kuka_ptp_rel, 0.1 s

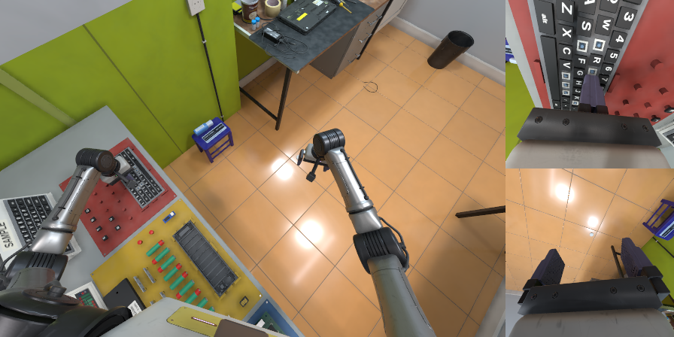R joints 38 14 -42 73 33 -95 33, 565 -139 58, 0 0 -100, 0 100 0, 94. L joints -13 45 12 91 46 -86 52, 328 568 26, 0 0 -100, -86 51 0, 0. Torso joints 451. Camera 214 14 772, 35 9 -93, 26 -97 0

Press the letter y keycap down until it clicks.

L: PTP_REL {A1 0.31, A2 -0.32, A3 -0.43, A4 -0.84, A5 -0.31, A6 0.63, A7 -0.34}
L: GRIP(0.1)
